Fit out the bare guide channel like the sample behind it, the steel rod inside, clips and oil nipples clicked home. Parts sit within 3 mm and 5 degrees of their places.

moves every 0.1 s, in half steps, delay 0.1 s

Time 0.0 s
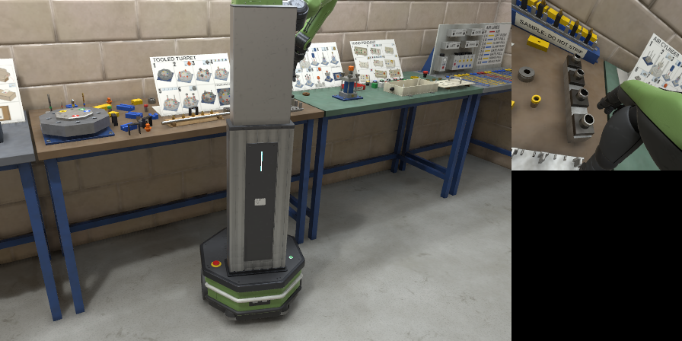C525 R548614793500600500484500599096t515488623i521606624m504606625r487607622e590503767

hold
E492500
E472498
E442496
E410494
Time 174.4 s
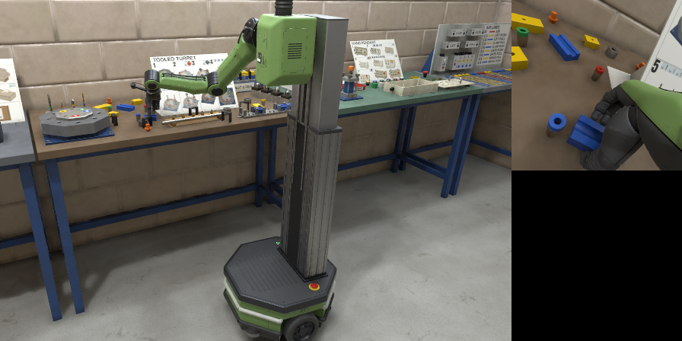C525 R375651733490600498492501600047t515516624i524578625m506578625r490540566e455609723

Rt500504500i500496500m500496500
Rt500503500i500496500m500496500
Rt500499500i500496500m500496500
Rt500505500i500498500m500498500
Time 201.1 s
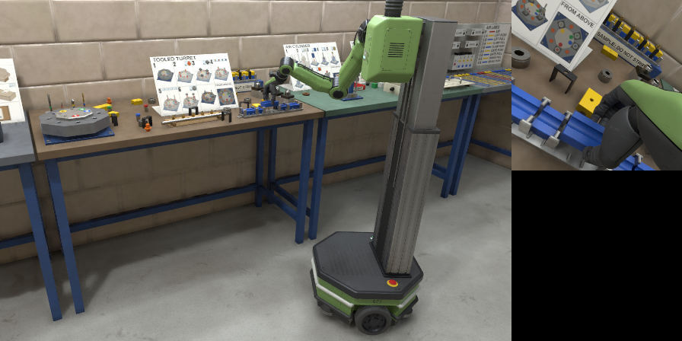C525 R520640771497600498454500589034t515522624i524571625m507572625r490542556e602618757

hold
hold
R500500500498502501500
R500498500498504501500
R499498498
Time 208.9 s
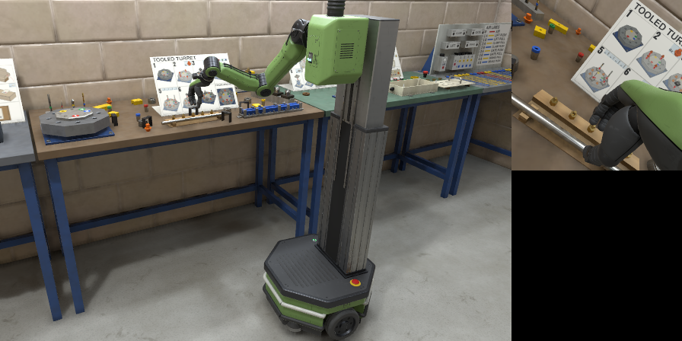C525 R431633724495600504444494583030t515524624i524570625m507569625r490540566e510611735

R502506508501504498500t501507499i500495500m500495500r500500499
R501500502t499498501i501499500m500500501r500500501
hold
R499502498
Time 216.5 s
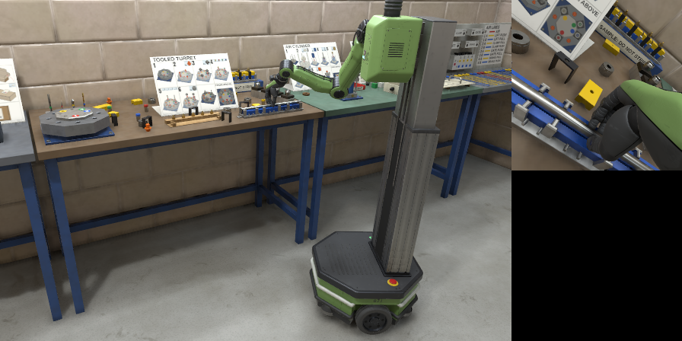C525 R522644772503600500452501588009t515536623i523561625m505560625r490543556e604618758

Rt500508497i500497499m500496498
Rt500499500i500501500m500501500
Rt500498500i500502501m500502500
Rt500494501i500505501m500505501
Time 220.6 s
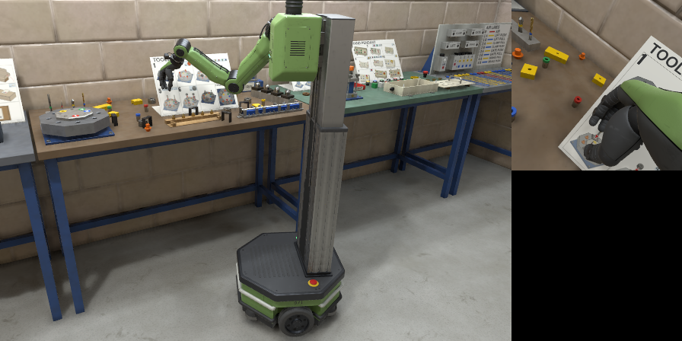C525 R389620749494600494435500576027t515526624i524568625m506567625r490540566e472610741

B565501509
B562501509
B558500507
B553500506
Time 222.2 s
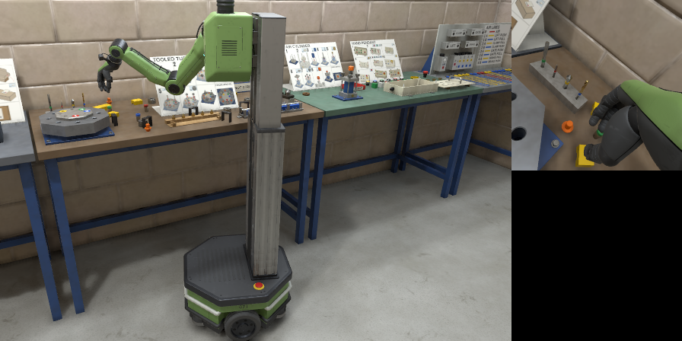C525 R326620734494600494431500572027t515526624i524568625m506567625r490540566e408610730

R487486514505500504500t500495500i500505500m501505500
R475472534506498508500t500487500i500513500m501514500
R456472562511498508500t501486500i500514500m500515500
R441486586513500507500
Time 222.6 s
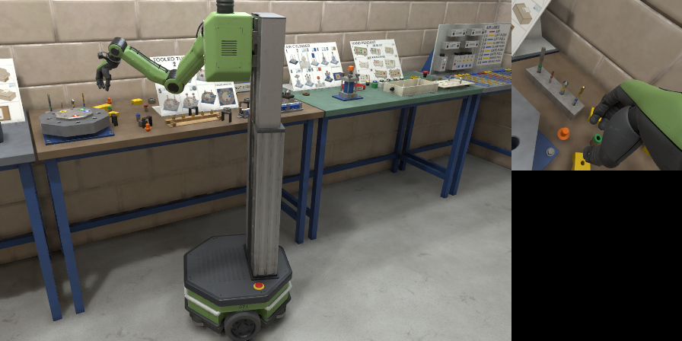C525 R323617737491600497430496572038t514520624i524574625m506574625r490540566e407608732

R434502598511502503500t500495500i500504500
R437516604508502498500
R449534600504504495500
R462552590501506493500
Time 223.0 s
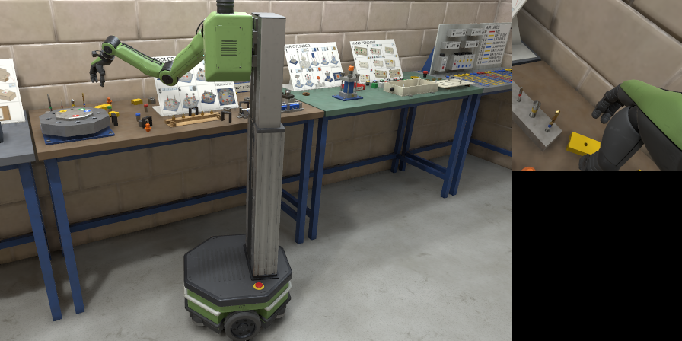C525 R309617757490599504431490571058t515510624i524583625m506583625r490540566e400599736

R483576570497504490500
R498590548496502488500
R510582524497500490500
R514558506498500492500
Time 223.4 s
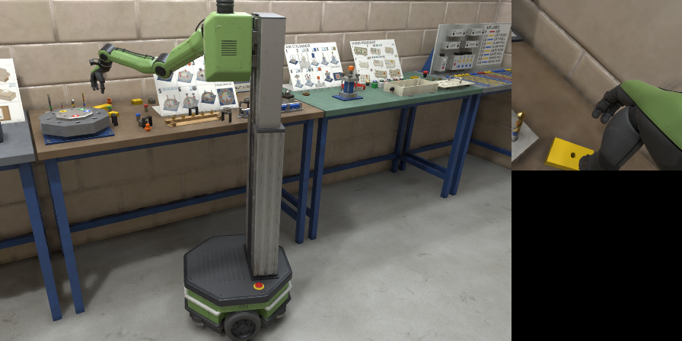C525 R305632772498600502432497574058t515510624i524583625m506584625r490540566e395592736

R512530498
hold
hold
R500500500
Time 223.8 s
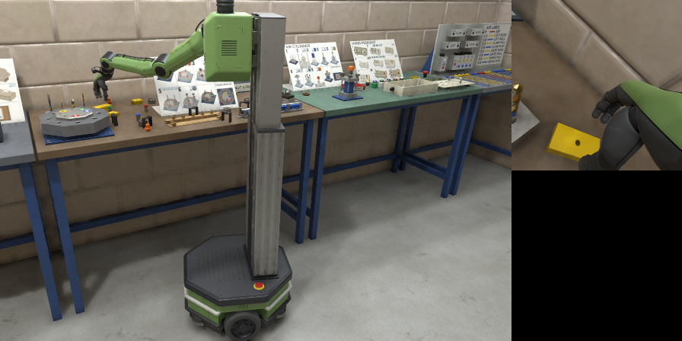C525 R307640773501600501432500574058t515510624i524583625m506584625r490540566e395593736

R500504500
R497516495498500501500
R496530488497500504500
R495536491497500504500
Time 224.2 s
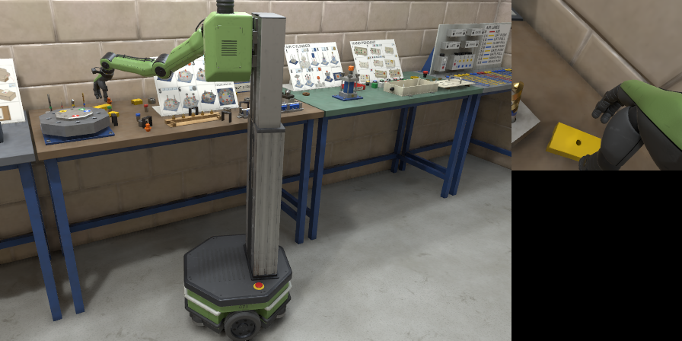C525 R307641773501600501432500574058t515510624i524583625m506584625r490540566e395593736

R498538496496500502500
R499532498
R502526499499500503500t500506500i500496500m500496500
R502516499i500495500
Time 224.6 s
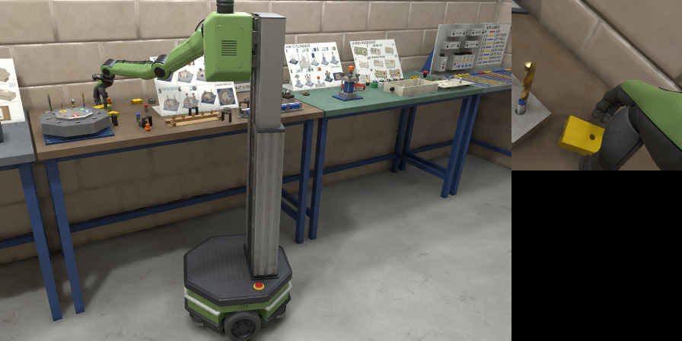C525 R306649771499600498432501573058t515510624i524583625m506584625r490540566e394593734

Rt500506500i500495500m500496500
Rt500504500i500495500m500496500
Rt500504500i500495500m500496500
Rt500504500i500495500m500496500
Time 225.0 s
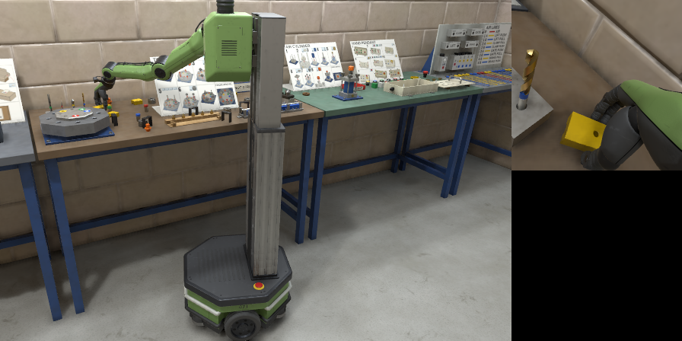C525 R306651771498600498432500573046t515517624i524577625m506579625r490540566e395594734

Rt500504500i500495500m500496500
Rt500504500i500495500m500496500
Rt500499500i500495500m500501500
Rt501510498i499496499m500497499r500500499
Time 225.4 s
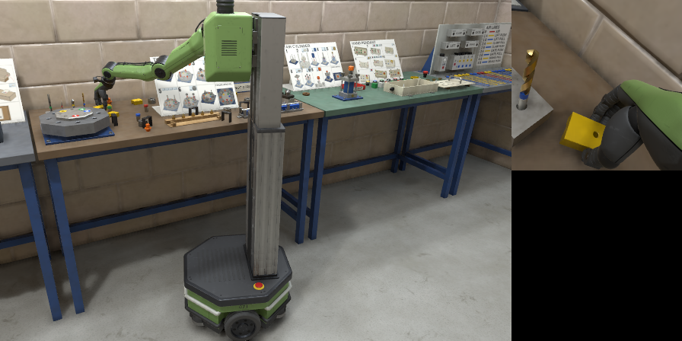C525 R306651771498600498432500573038t515520625i524571625m506575625r490540566e395594734

Rt502521495i499492498m500491498r500500497
Rt503530491i498488496m500487496
R500496500t502528492i499487496r500500497
R501482502t502528492i498485496m500486496r500500497
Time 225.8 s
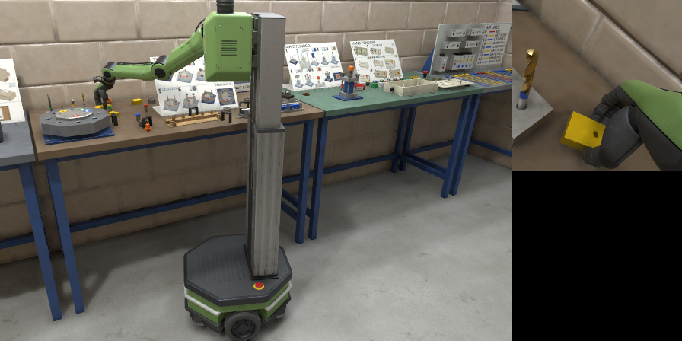C525 R306651771498600498432500573035t516522624i524571625m506574625r490540563e395594734

R502468504502502499500
R506454503504502498500r500500497
R510444506504502498500
R515432510505504497500m499487496r500501497
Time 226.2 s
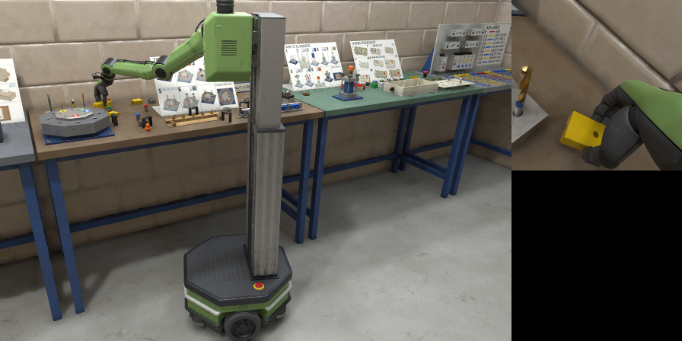C525 R307645772499600500433499574035t515522624i523570625m506573625r490540560e396594735

R517422511506504499500
R521410505511500503500
R522404491515496508500r500501499
R526418450511490508500
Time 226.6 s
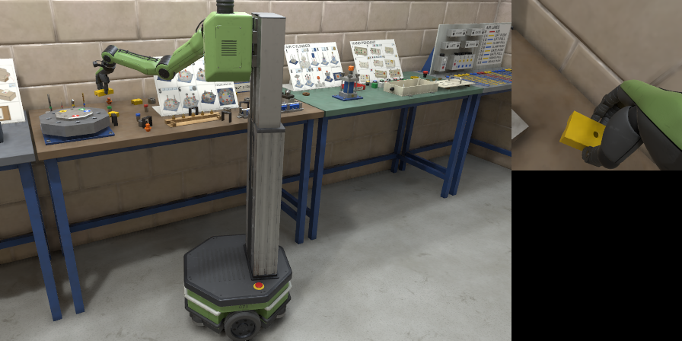C525 R310629774499600506434495575035t515522624i523570625m506573625r490541557e399595740

R532444411507484505500
R540470388502482504500t501528491r500501499
R547488384498484501500
R557500386495484498500
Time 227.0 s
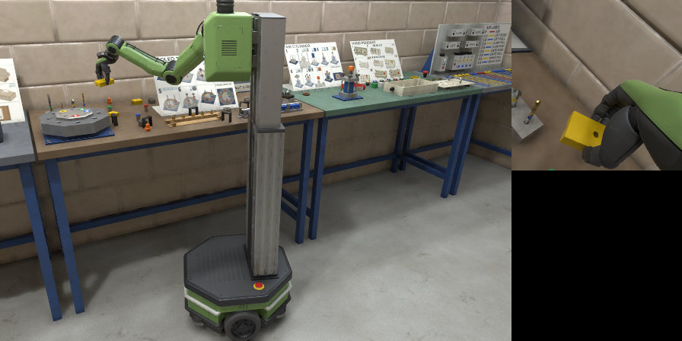C525 R317616759493599512428487568035t515522624i523570625m506573625r490543556e406602740

R564508391493486495500
R569516400491488491500
R566524411489490492500
R551528430491492491500
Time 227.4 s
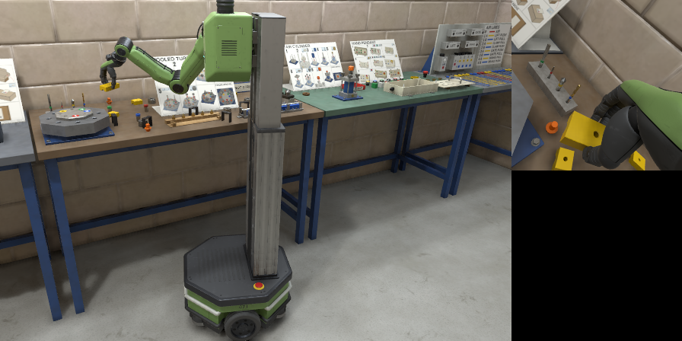C525 R333617734495600506420492560035t515522624i523571625m506573625r490543556e415614733

R534524453491496491500
R514514475494498494500
R503506489
hold
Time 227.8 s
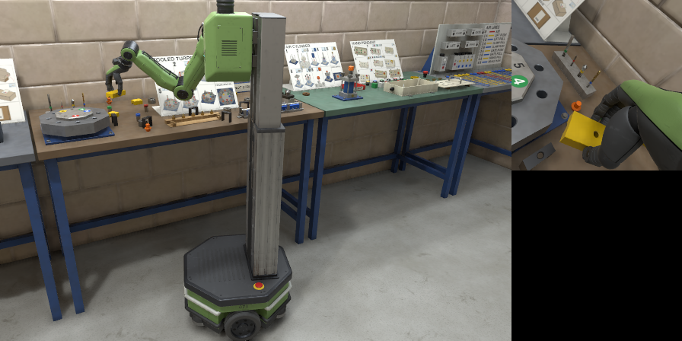C525 R339621726499600502418498558035t515522624i523571625m506573625r490543556e417617730

hold
hold
B496500498
B489500494
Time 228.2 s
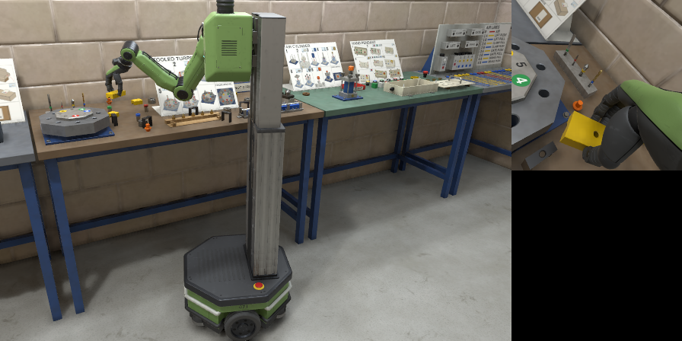C525 R339621725499600501418498558035t515522624i523571625m506573625r490543556e417617730

B480500489
R505496502 B472500485
B465501481
B458501476
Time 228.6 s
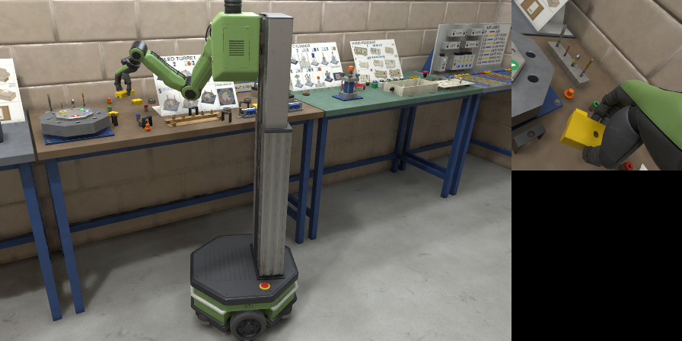C525 R351621731499600501420499560035t515522624i523571625m506573625r490543556e426617732

B451501474
B446501472
B441502468
R504498499 B437502466
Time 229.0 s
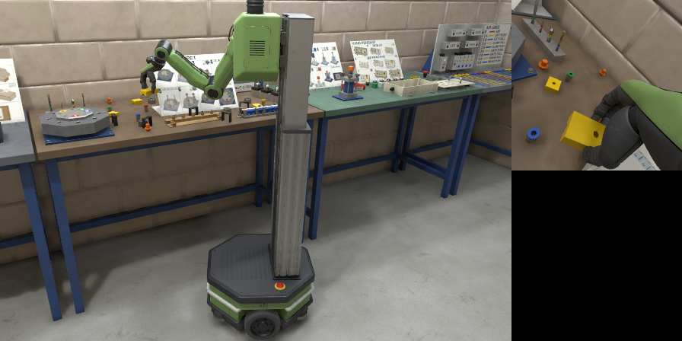C525 R378621744499600501426499567035t515522624i523571625m506573625r490543556e452617738

R503498500 B433502465
B431502464
B428503462
B428503462
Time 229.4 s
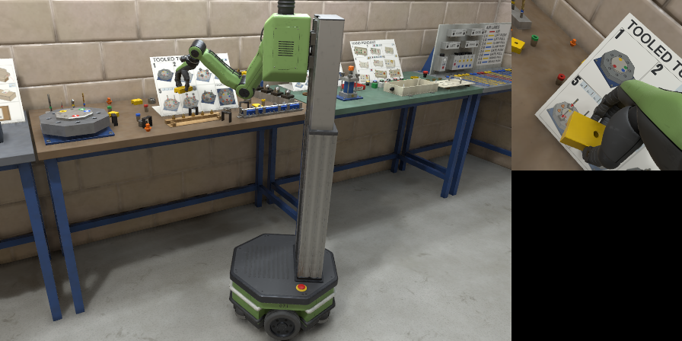C525 R418621757499600501433498574035t515522624i523571625m506573625r490543556e489617744

B429503463
B430503464
B432502465
B436502467
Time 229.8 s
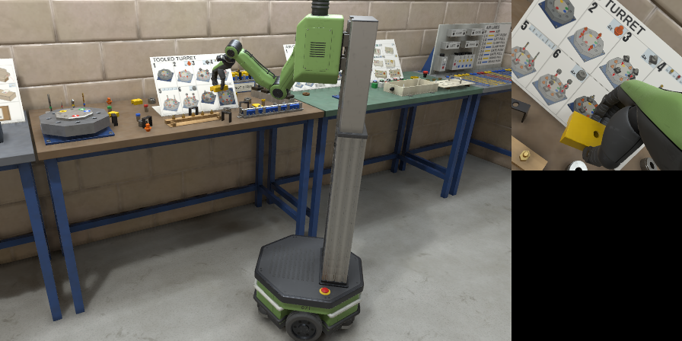C525 R460621767499600502442498582035t515522624i523571625m506573625r490543556e530617745

Rt500528492i499486497 B440502468
B444502470
B450502474
B456501478
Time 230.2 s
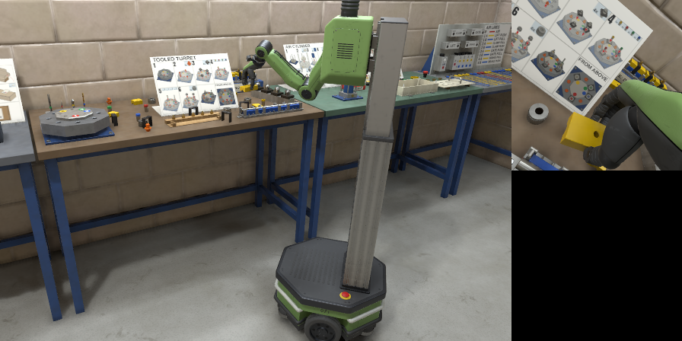C525 R496621771499600502450498587035t514522624i523570625m506573625r490543556e565617742

B463501482
R496500499 B470501485
B478501488
Rt503528491 B486501494
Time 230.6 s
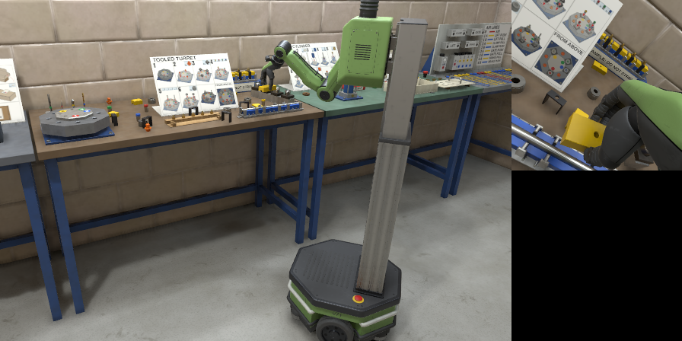C525 R517621771499600502455498589035t513522624i523570625m506573625r490543556e586617739

hold
hold
hold
hold
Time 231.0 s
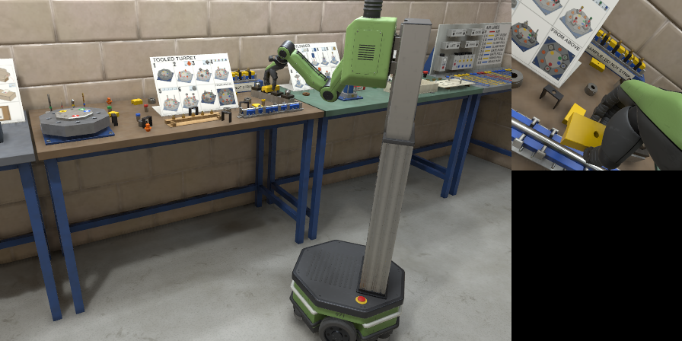C525 R519621771500600502456498590035t514522624i523570625m506573625r490543556e590617738

hold
hold
hold
hold
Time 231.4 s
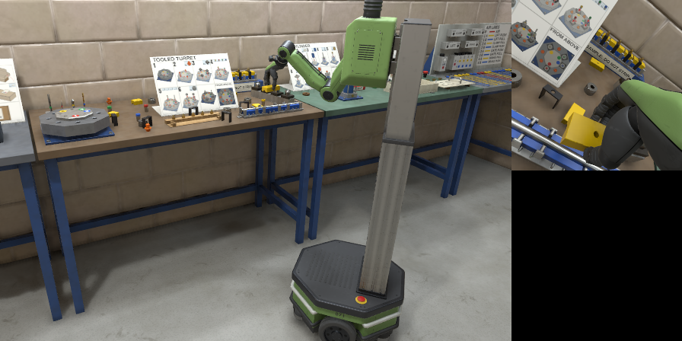C525 R520621771500600502456498590035t514522624i523570625m506573625r490543556e590617738

R500514500498506506500
R503530499498510511500
R508552498494512508500t504528492i499486496
R508566498491512503500
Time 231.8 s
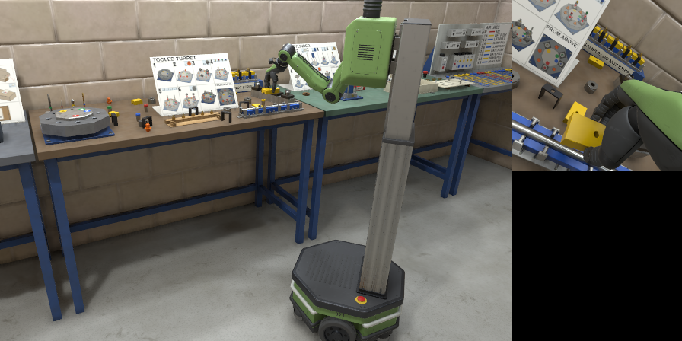C525 R520626771495600500460498592035t514522624i523570625m506573625r490543556e593618737

R505560496489508498500
R502542497493504496500
R502522497495502497500
hold
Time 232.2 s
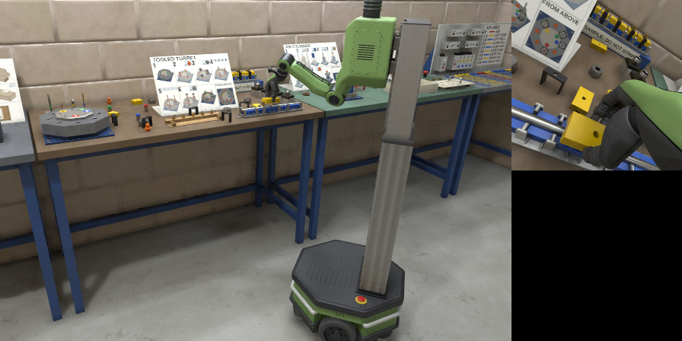C525 R521637770497600495466504594035t515522624i524570625m506573625r490543556e597621734

R502498501500500500500
hold
R500498500
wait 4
R494500501
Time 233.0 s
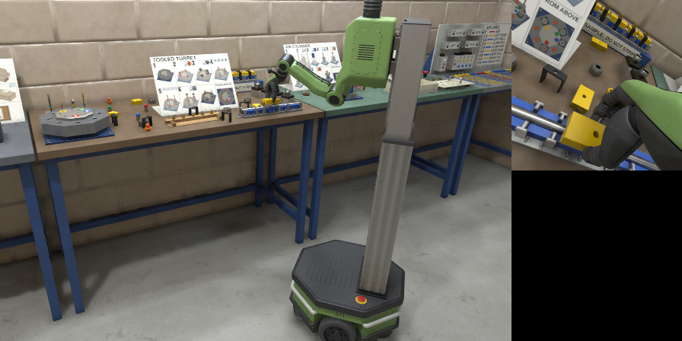C525 R522637770497600494466504594035t515522624i524570625m506573625r490543556e597621734

R491504503499500502500
R492506504
R495506504
R496504502
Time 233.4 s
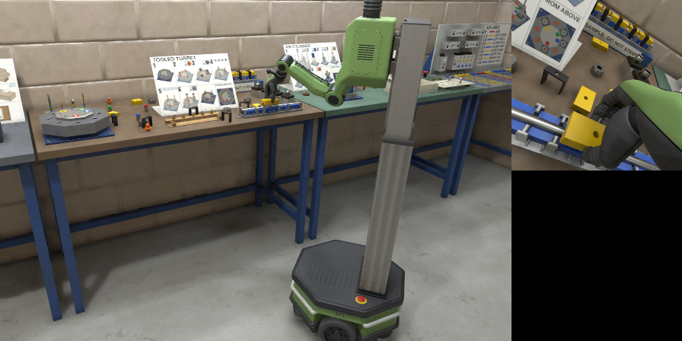C525 R520638771496600494466504594035t515522624i524570625m506573625r490543556e596621734

R497502501
hold
hold
R501500498
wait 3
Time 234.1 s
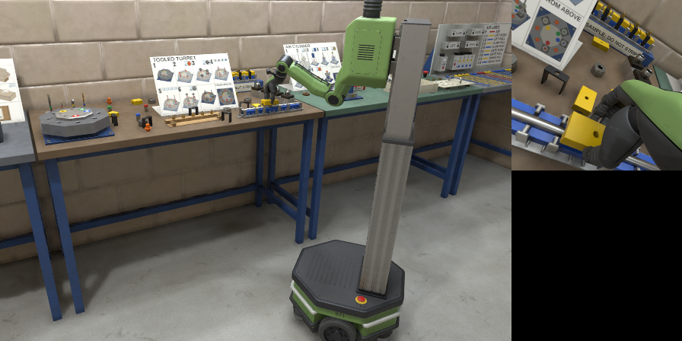C525 R520639771496600494466505594035t515522624i524570625m506573625r490543556e596621733

R500504500
R499510502499502502500
R499510502
R500508500
R501508498
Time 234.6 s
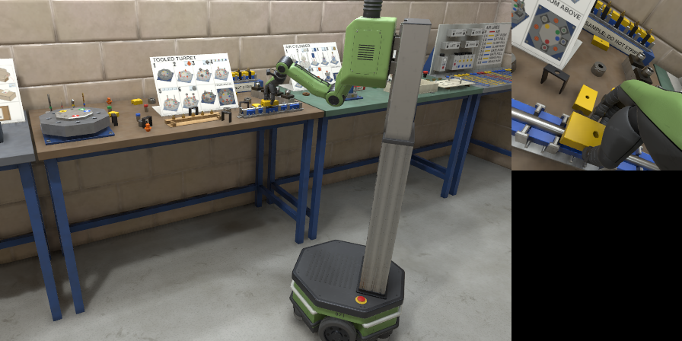C525 R520640772495600493466505594035t516522624i524570625m506573625r490543556e596621733

R501508498
hold
hold
hold
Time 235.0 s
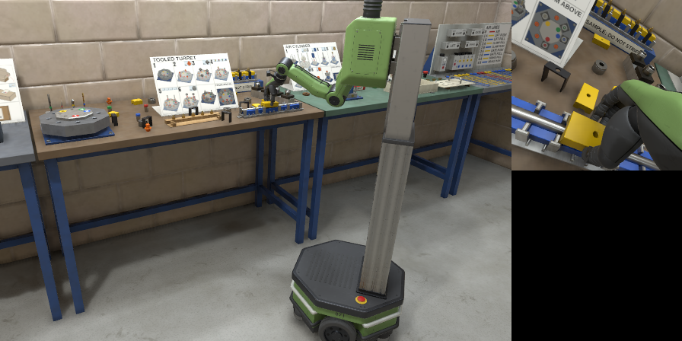C525 R520642771495600493466505594035t516522624i524570625m506573625r490543556e597621733

R500504500502498501500
R500510500502496501500t501522494i499490497m500490497
R500508500502498501500t500507499i500496499m500497499
Rt500499500i500501500m500501500
Rt500498500i500502500m500502500
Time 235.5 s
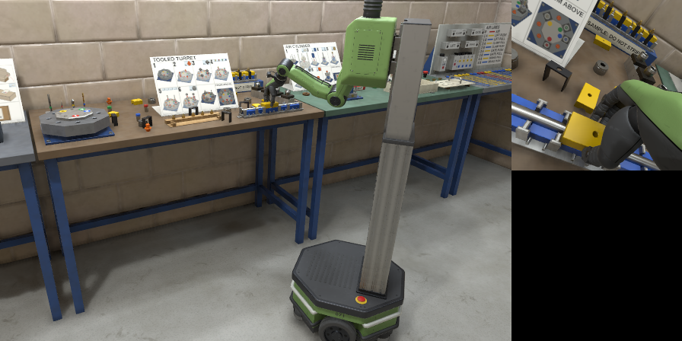C525 R520643771495600494465504594036t516521624i524570625m506573624r490543556e598622733

Rt499498499i500503500m500504500
Rt499497499i500504500m500505500
Rt500497500m500502500
Ri500503500m500499500r500499503
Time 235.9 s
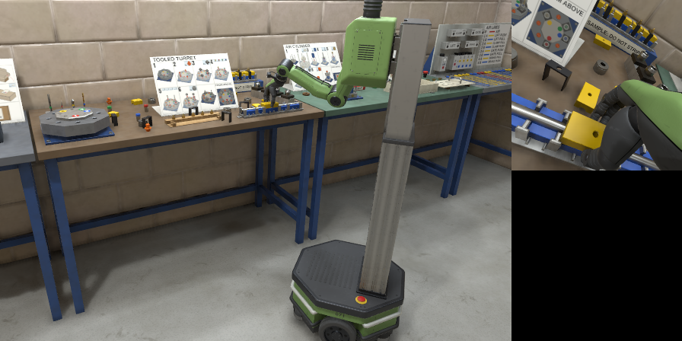C525 R520643772495600494465504594043t515517624i524574625m506577624r490543556e598622732

R500496500t500495500i500506500m500503500r500499505
R500480500t500494500i500508500m500506501r500499505
R500464500503500499500r500499505
R498458499t500498500r500499505
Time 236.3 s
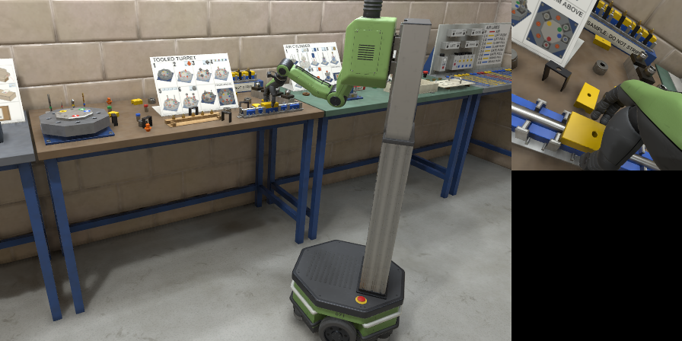C525 R520642771495600494465504594053t515512624i524581625m506580625r490542560e598621733

R498460499r500499504
R500476500
R502492501500502500500
hold
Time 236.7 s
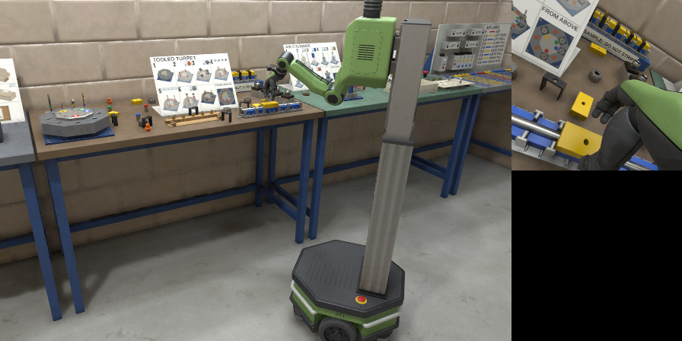C525 R520634771495600496465502594058t515510624i524583625m506583625r490541566e595620735

R501500498
B501500501
B505500503
B513500508
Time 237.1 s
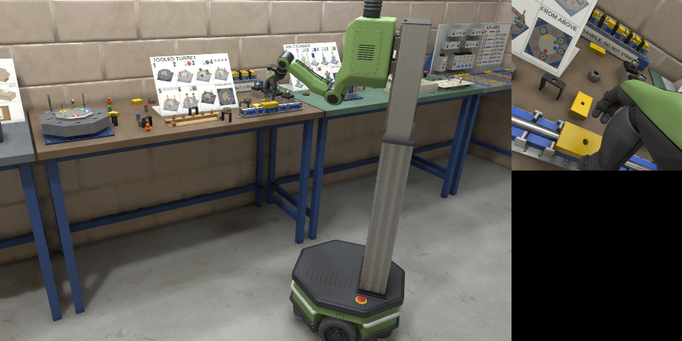C525 R520634771495600495466503594058t515510624i524583625m506583625r490541566e595620735

B522500511
B531500511
B540500513
B548500519
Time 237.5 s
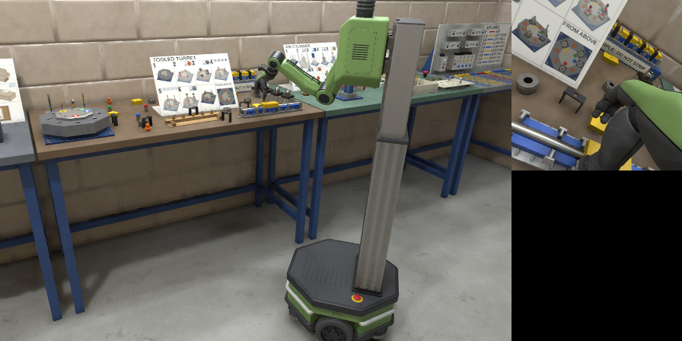C525 R505634768495600495460502592058t515510624i524583625m506583625r490541566e582620736

B554500525
B559500530
R496500499 B563500534
B567500538
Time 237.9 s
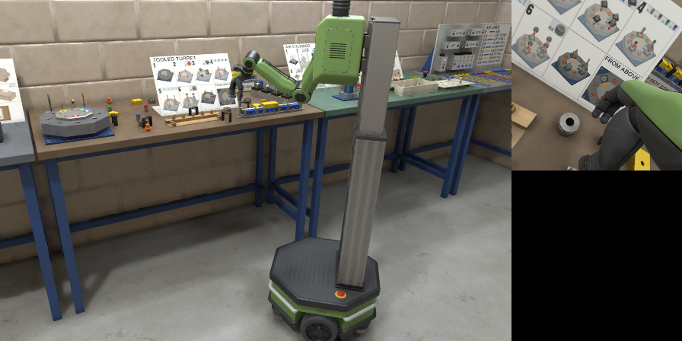C525 R472634765495600495452503588058t515510624i524583625m506583625r490541566e552620740

B568501542
B569501544
R500500497500498500500 B569501545
B568501544
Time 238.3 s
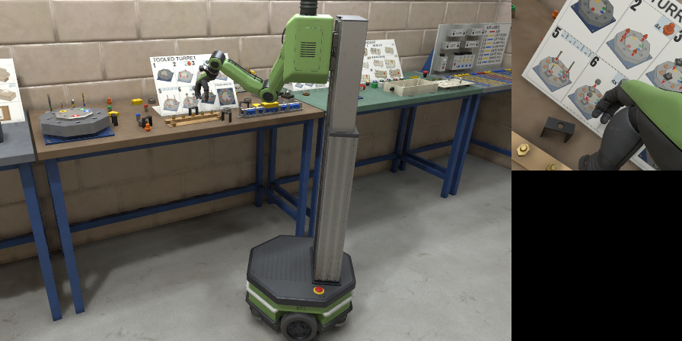C525 R430634755496600494442503581058t515510624i524583625m506583625r490541566e512620739

R499500498 B565501544
R502498499500500500500 B561501541
B555501538
B549501534
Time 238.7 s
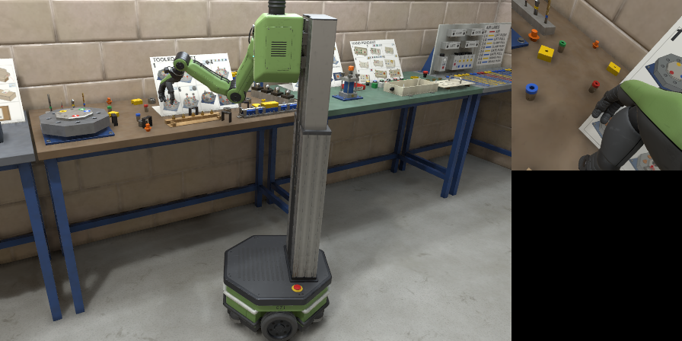C525 R390634739497600494432503573058t515510624i524583625m506583625r490541566e474620734

B543501529
B535500523
B526500517
R504498503 B517500512
